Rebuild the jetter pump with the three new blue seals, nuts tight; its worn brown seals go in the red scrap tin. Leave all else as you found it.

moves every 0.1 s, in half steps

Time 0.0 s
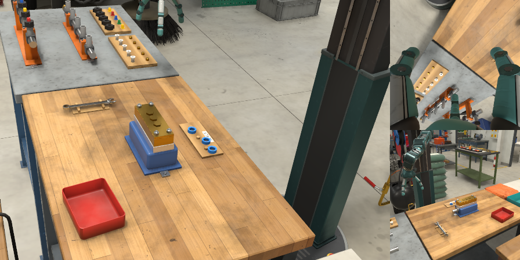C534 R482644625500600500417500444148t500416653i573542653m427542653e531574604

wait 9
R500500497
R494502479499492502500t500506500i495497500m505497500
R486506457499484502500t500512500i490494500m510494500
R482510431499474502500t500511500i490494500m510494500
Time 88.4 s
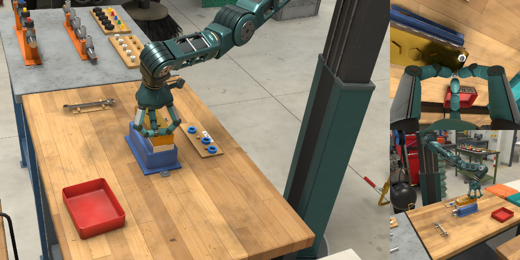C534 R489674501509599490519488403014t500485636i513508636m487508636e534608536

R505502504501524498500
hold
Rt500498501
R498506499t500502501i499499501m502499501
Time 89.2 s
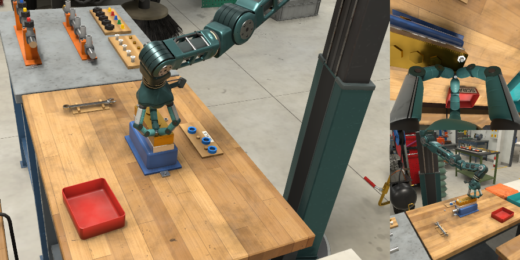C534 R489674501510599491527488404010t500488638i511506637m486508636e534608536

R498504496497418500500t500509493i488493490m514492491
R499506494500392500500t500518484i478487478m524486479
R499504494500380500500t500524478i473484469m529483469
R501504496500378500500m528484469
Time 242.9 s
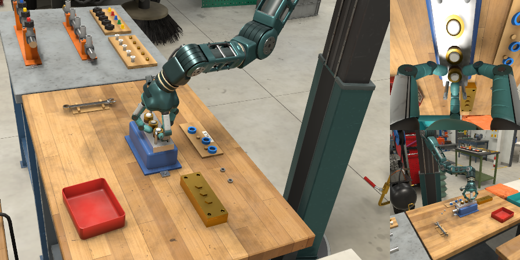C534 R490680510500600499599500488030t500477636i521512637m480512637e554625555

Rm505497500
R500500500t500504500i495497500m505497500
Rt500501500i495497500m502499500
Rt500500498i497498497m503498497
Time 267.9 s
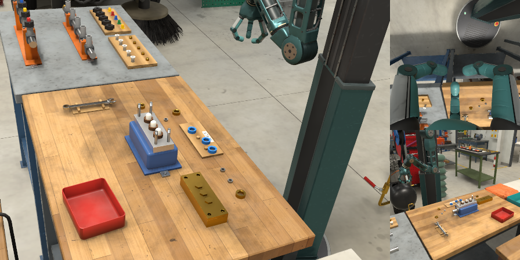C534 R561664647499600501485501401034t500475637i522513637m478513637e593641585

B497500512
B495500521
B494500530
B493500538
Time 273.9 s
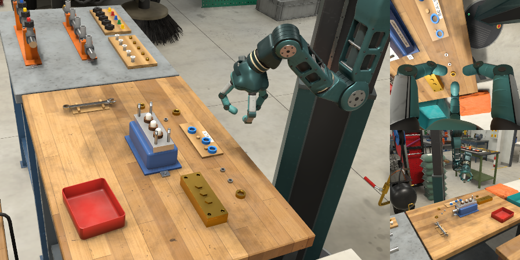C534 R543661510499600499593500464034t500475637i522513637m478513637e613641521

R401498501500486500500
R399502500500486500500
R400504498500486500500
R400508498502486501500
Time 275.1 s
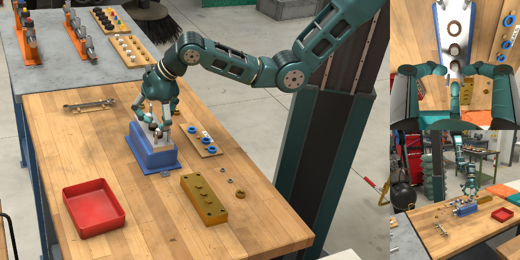C534 R489674510500600500599500488034t500475637i522513637m478513637e571628516

R501516498
hold
R502502501500500500500
hold
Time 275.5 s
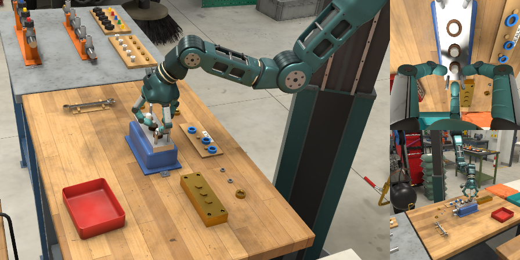C534 R490675510500600500599500488034t500475637i522513637m478513637e572629516

R500502500
R501506498
R501512498
R501520498
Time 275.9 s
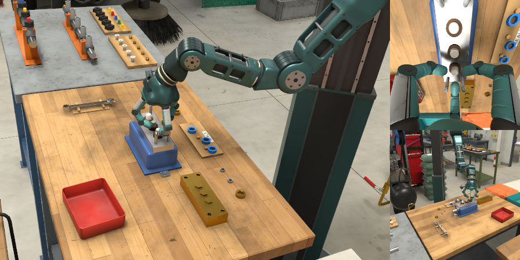C534 R490677510500600500599500488034t500475637i522513637m478513637e572629516

R500526500
R500528500
R500524500
R500518500
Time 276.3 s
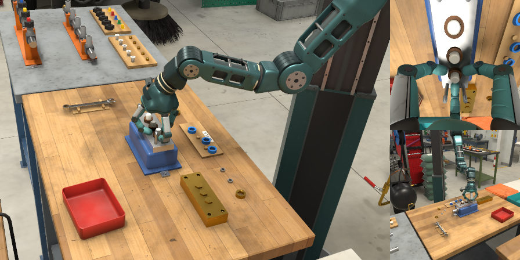C534 R490682510500600500599500488034t500475637i522513637m478513637e572629516

R500510500
hold
hold
Rt500504500i496498500m504498500
Rt500505500
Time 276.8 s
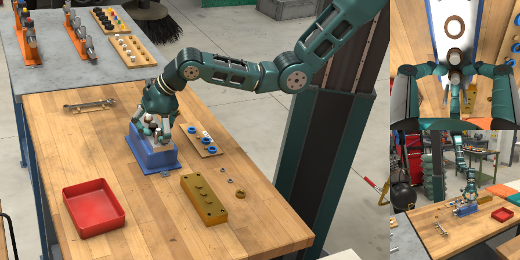C534 R489683510500600500599500488032t500476636i521512636m479512636e572629516

Ri496498500m504498500
R503504500t500503500i496498500m504498500
Rt500503500i496498500m504498500
Rt500500499i497498499m503498499
Rt500510493i486492489m514492489
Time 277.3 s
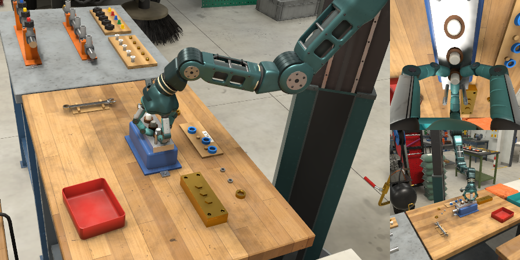C534 R489683510499600500599501488023t500480637i517510637m483510637e573629516

Rt500518485i476486477m524486477
R500500500t500522483i473484472m527484472
R500496500t500521483m527484473
R500488500
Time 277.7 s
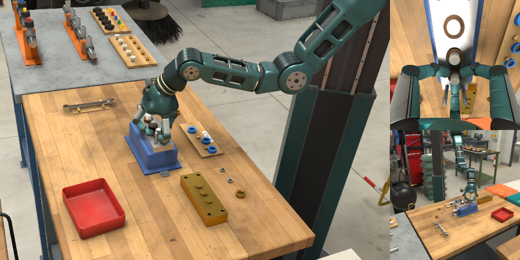C534 R490683510500600500599500488021t500481636i516509636m484509636e573629516

R500480500
R500470500m527484472
R500464500
R500464500
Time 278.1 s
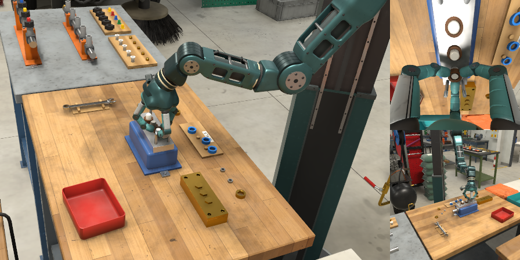C534 R490679510500600500599500488021t500481636i516509636m484509636e572629516

R500460500
R502466501
R503484500
R500498500
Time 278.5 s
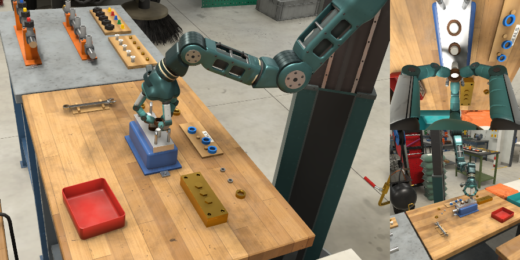C534 R490672510500600500599500488021t500481636i516509636m484509636e571629516

hold
hold
hold
R496482492
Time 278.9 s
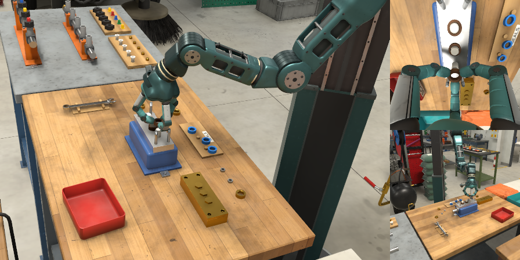C534 R490673510500600500599500488021t500481636i516509636m484509636e571629516

R490462481499498502500
R481448463500494503500
R474440450500492503500
R466434438499490504500
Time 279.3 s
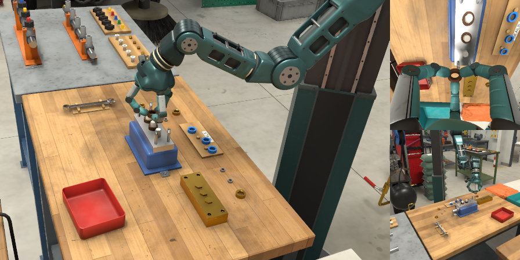C534 R485660501498600500600502493021t500481636i516509636m484509636e566625513

R465434432499490504500
R464434431499490507500
R464436431499490507500
R462440430498488506500
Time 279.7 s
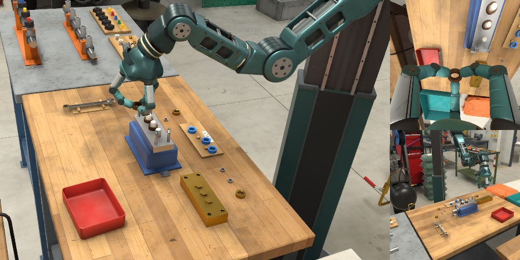C534 R476646486493600499600507501021t500481636i516509636m484509636e558616505

R460440429498488506500
R460442429498490506500
R460442426498490506500
R460444426496488507500
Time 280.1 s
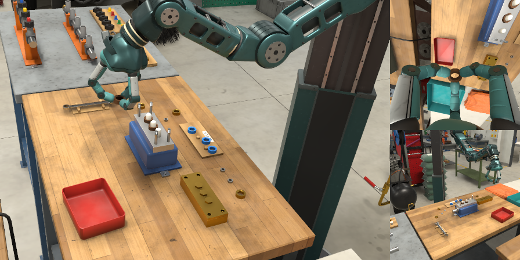C534 R467634470489599497599511509021t500481636i516509636m484509636e549603497

R460446426496488507500
R462454427498490506500i473483471m527484472
R462460433498490506500
R471480447498492506500
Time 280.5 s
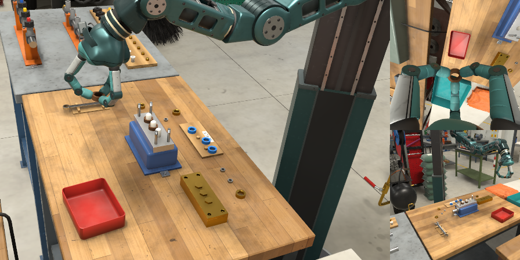C534 R459624454486599494597515517021t500481636i516509636m484509636e543587489

R481496463498494506500
R491504482
hold
hold
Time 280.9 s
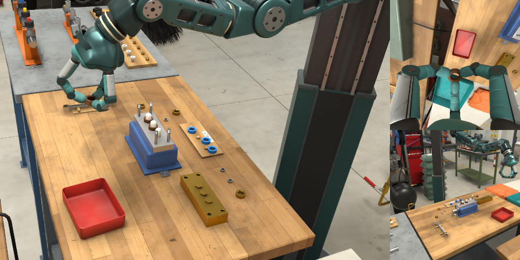C534 R457625451484598493597517519021t500481636i516509636m484509636e542581486

hold
R500502500
R500508500e498504499
R500518500e498514499
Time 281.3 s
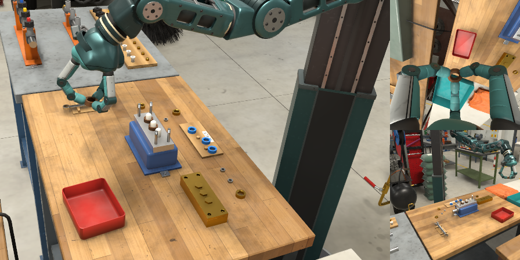C534 R457626451484598493597517518021t500481636i516509636m484509636e542582486

R500526500e500526500
R500534500e500534500
R500542500e500538500
R500544500e500538500
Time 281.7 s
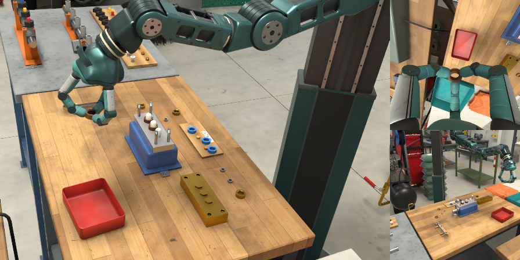C534 R457634451484598493597517518021t500481636i516509636m484509636e542589486

R500540500e500536500
R502536501e500536500
R502530501e500532500
R500530500e498530499
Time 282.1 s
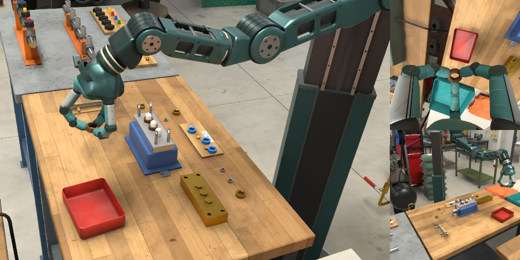C534 R457642451484598493597517518021t500481636i516509636m484509636e542596487

R500532500e498532499
R500534500e500534500
R500530500t500521483i473483470m527484472e498534499
R500536500e498536499
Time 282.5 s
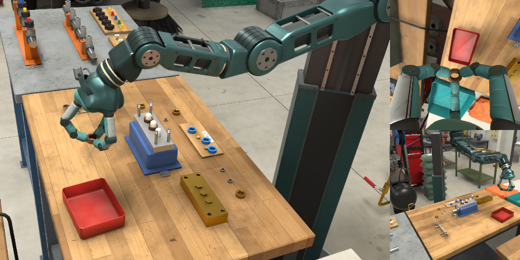C534 R457649451484598493597517518021t500481636i516509636m484509636e542604487

R500538500e500538500
R503538500e500538500
R501532498e500534500
R500534500e498534499
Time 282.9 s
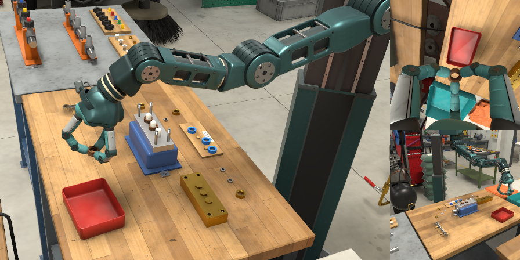C534 R457657451484598493597517518021t500481636i516509636m484509636e542612486

R500536500e498536499
R500536500e500536500
R500536500e500536500
R500536500e500536500
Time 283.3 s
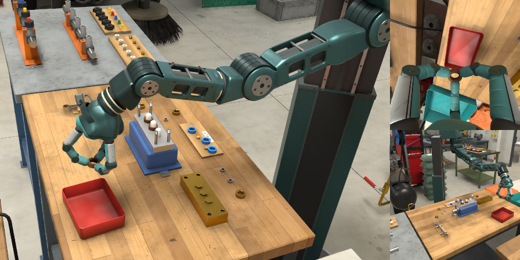C534 R457666451484598493597517518021t500481636i516509636m484509636e542620486

R502536501e500536500
R502530501e500532500
R500528500e498528499
R500530500e498530499
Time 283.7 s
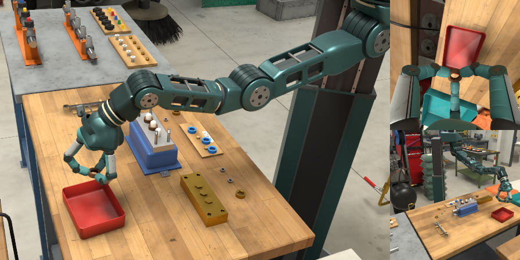C534 R457673451484598493597517518021t500481636i516509636m484509636e542627487

R500530500i473483470m527483472e498532499
R500532500i473483470m527483472e500534500
R500534500i473483470m527483472e500534500
R500536500i473483470m527483472e500534500
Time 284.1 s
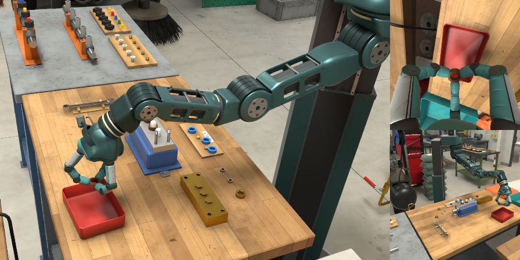C534 R457680451484598493597517518021t500481636i516509636m484509636e542634486

R500534500i473483470m527483472e500534500
R500534500i473483470m527483472e500536500
R500534500i473483470m527483472e500536500
R503530500i473483470m527483472e498534499
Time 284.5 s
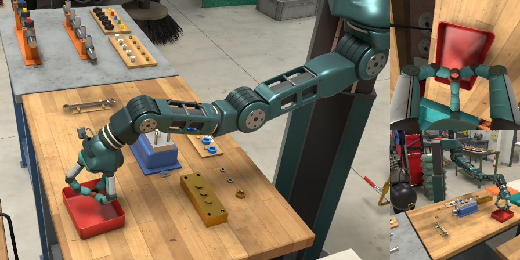C534 R457688451484598493597517518021t500481636i516509636m484509636e542642486

R503520500i473483469m527483472e497530500
R500510500i473483469m527483472e498518499
Ri473483469m527483472
R500500500i473483469m527483472
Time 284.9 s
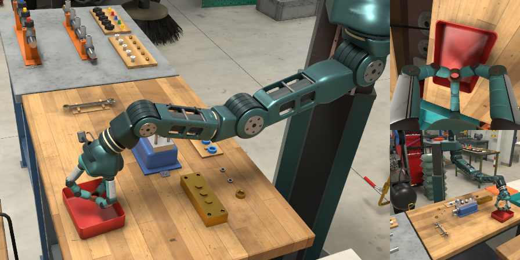C534 R457689451484598493597517518021t500481636i516509636m484509636e542646486

Ri473483469m527483472
Ri473483469m527483472
Ri473483469m527483472
R500504500i473483469m527483472
R500510500i473483469m527483472
R500518500i473483469m527483472
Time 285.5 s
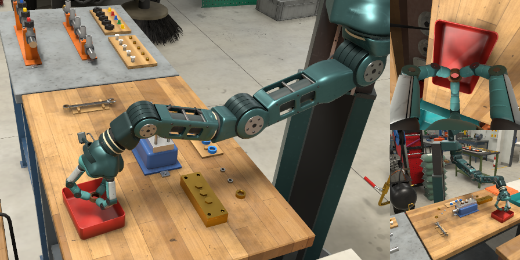C534 R457690451484598493597517518021t500481636i516509636m484509636e542646486

R500528500i473483469m527483472
R497530500i473483469m527483472
R497524500i473483469m527483472
R500514500i473483469m527483472
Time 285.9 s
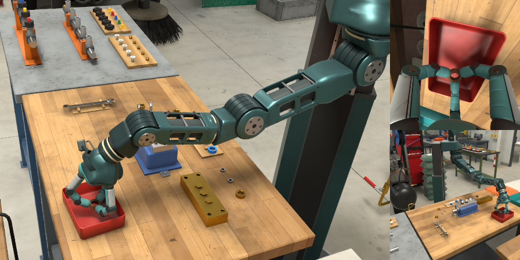C534 R456696451484598493597517518021t500481636i516509636m484509636e542647487

Ri473482469m527483472
R500500500i473482469m527483472
Ri473482469m527483472
Ri473482469m527483472
Rt500512492i483488485m517489487
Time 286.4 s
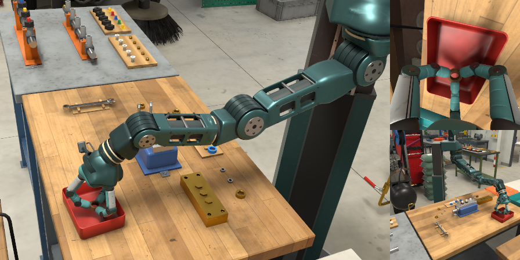C534 R456697451484598493597517518021t500481636i516509636m484509636e542647487

Rt500501499i498499499m502499499
Rt500499500i501500500m499500500
Rt500498500i501501500m499501500
Rt500498500i502501500m499501500
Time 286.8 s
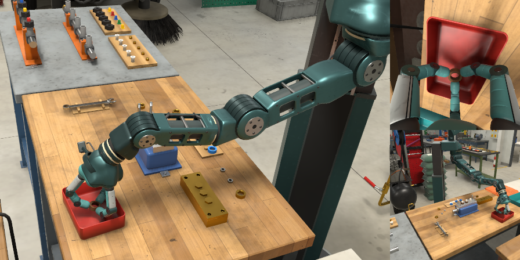C534 R456697451484598493597517518024t500480636i518510637m482510636e542647487

Rt500497500i502501500m498501500
Rt500496500i503502500m497502500
Rt500497500
hold
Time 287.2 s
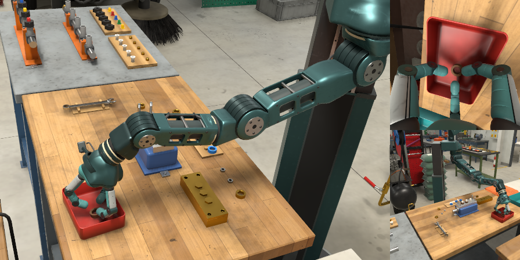C534 R456697451484598493597517518031t500476636i520512637m480512636e542647487

hold
hold
hold
R500496500
R500486500e498482499
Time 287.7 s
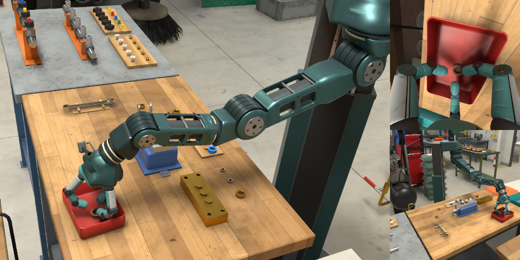C534 R456697451484598493597517518032t500475636i521512637m479512636e542647487

R500468500e498464499
R500454500e500454500
R502448501e500454500
R501444498e498452499
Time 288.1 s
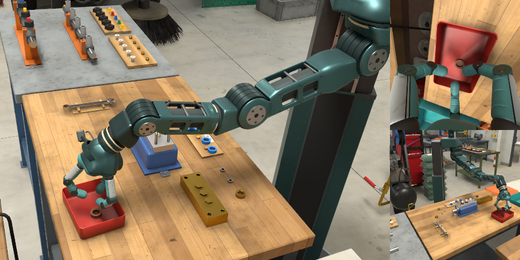C534 R456687451484598493597517518032t500475636i521512637m479512636e542638487

R501452498e498454499
R500458500e500456500
R502468501e500458500
R502480501e500468500
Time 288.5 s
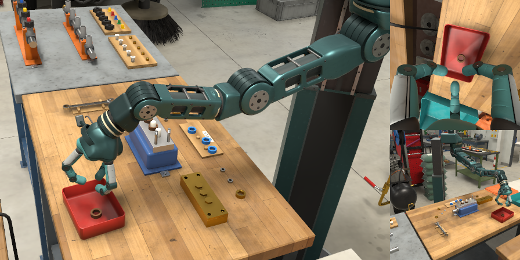C534 R456678451484598493597517518032t500475636i521512637m479512636e542628487

Re500490500
hold
hold
R498496499
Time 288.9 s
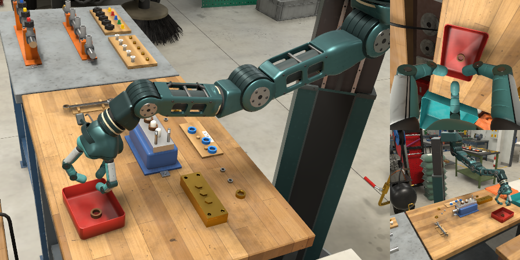C534 R457677451484598493597517518032t500475636i521512637m479512636e542627487

hold
R502490507500504500500t500499501i501501500m499501500
R506478521501510498500
R514470543501520496500
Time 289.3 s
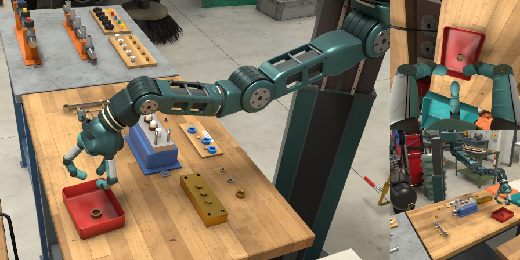C534 R457675453484599494597517515034t500475637i522513637m478512636e543628487

R524470569501534496500
R530476587502542494500
R532482596501548493500
R531488601501550493500
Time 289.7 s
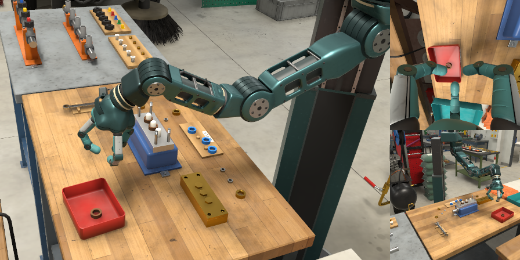C534 R463669470486599498598513486034t500474637i522513637m478513637e545638492

R531492601501550493500
R533494602499550492500
R533498602499550492500
R533500602499550492500
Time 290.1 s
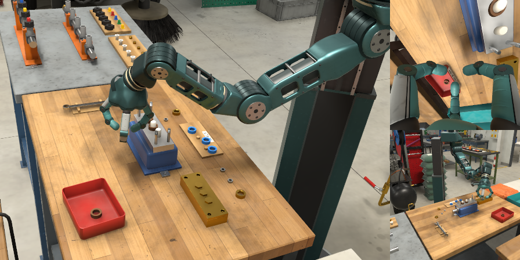C534 R470668493491600501587508450034t500474637i522513637m478513637e545644500

R533502602499550492500
R533502602499550492500
R531506601498550493500
R529510594497546495500
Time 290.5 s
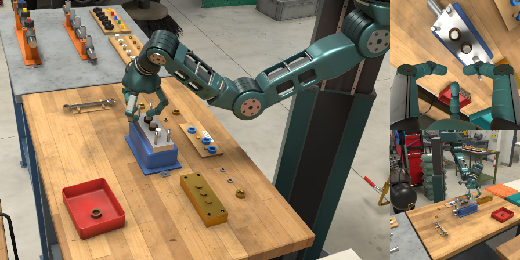C534 R477669515497600501562503422034t500474637i522513637m478513637e545647510

R527514584497540495500
R520520561498530496500
R511530530500516497500
R504528508
